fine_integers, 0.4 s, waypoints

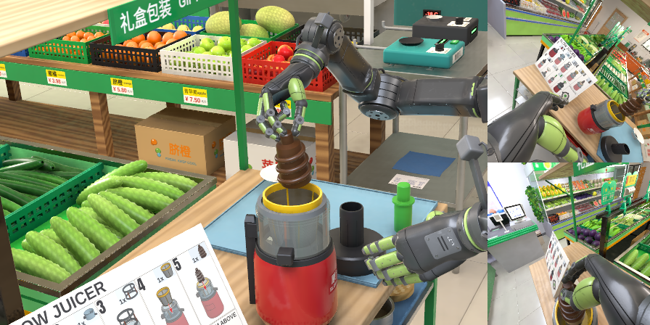R 511 -23 394, -17 68 -71, 97 23 -1, 12, tips 15 36 124, 23 59 124, 5 68 126, -10 43 55, -22 42 50. L 334 286 346, 15 -88 -45, -89 -32 33, 96, tips 15 12 123, 21 -106 124, 4 -106 125, -13 -107 122, -28 -104 102. Base. Camera 453 1290 905, 10 -91 -40, -99 -8 -6
51059,-2313,39415,-15276,-19268,-6107,1216,1515,3629,12365,2308,5884,12436,517,6807,12580,-1005,4341,5539,-2200,4203,5048,33360,28626,34562,18660,-10561,8367,9600,1503,1201,12308,2111,-10569,12422,401,-10623,12529,-1255,-10690,12155,-2815,-10438,10222,0,0,0

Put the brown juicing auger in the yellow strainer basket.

50969,-2001,38890,-15247,-19258,-6160,0,1738,5395,11722,2220,5479,12313,534,5236,11902,-1031,4279,5555,-2142,4152,5089,33319,28579,34608,18734,-10511,8435,9600,1500,1195,12310,2112,-10562,12425,401,-10616,12531,-1257,-10692,12153,-2816,-10435,10223,10,17,3
